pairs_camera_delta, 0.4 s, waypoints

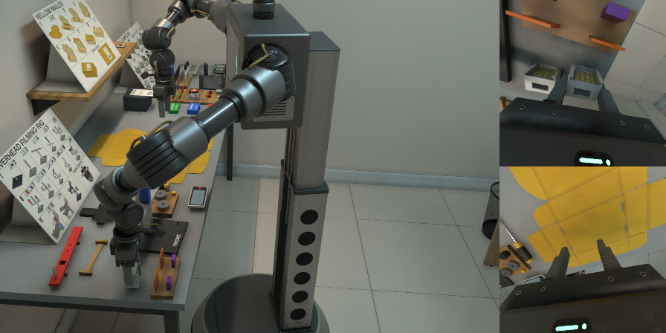R -332 -216 1971, -4 87 50, 20 -48 85, 53. L -324 294 1374, -4 87 50, 3 50 -87, 50. Base. Camera 1002, 4 -86 -50

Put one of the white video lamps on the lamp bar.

R: position x=+0 y=+0 z=+0 | L: position x=+11 y=-159 z=-4 rotation rx=-0.2 ry=+5.2 rz=+2.6 grip=-10 | base forward=+0 left=+0 turn_left=+0.0
